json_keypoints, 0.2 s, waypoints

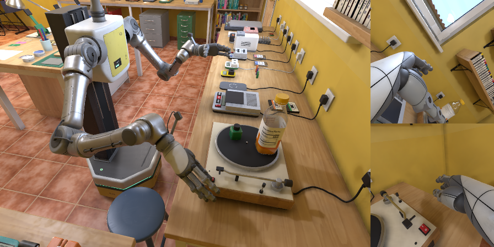R 681 -592 922, 67 22 -71, 42 -90 12, 35, tips 28 94 111, 33 144 115, 6 146 127, -16 130 128. L 643 41 1082, 35 -93 9, -93 -36 -10, 104, tips 9 10 133, 25 -112 135, 7 -113 135, -11 -113 131. Camera 699 -1020 1463, -15 76 -63, 98 20 1
{"right": {"points": [600.5, -618.3, 1006.7, 670.1, -567.8, 918.7, 692.8, -617.1, 925.4], "thumb": [27.8, 94.4, 111.3], "index": [33.2, 144.5, 115.2], "middle": [6.2, 146.1, 127.2], "ring": [-16.2, 129.7, 127.6]}, "left": {"points": [601.0, 153.0, 1070.8, 585.6, 19.0, 1075.7, 700.5, 63.4, 1087.7], "thumb": [8.8, 9.9, 133.1], "index": [24.9, -112.5, 134.8], "middle": [6.5, -112.5, 135.3], "ring": [-11.4, -113.2, 131.3]}}

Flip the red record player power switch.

{"right": {"points": [600.5, -618.2, 1006.8, 669.1, -565.5, 918.5, 693.8, -619.0, 925.7], "thumb": [29.6, 102.4, 103.5], "index": [28.7, 151.2, 109.2], "middle": [4.7, 162.1, 114.2], "ring": [-18.5, 152.2, 110.0]}, "left": {"points": [600.9, 153.1, 1070.7, 585.6, 19.1, 1075.7, 700.4, 63.5, 1087.8]}}
